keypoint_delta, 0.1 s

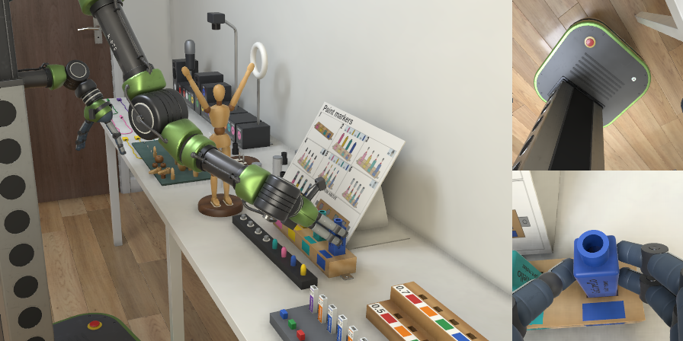R 182 606 1267, 73 61 29, 38 -1 -93, 26, tips 0 -22 145, 12 21 146, -12 21 146. L -480 595 1845, 0 100 0, 95 0 -30, 126, tips 0 75 145, 12 -74 147, -12 -74 147. Base. Camera 697, 0 34 94, 100 -1 0

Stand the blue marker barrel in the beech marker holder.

R500511501506500485494500513t500508498i500494498m500493498 L500500500500500500500500500 B500500500
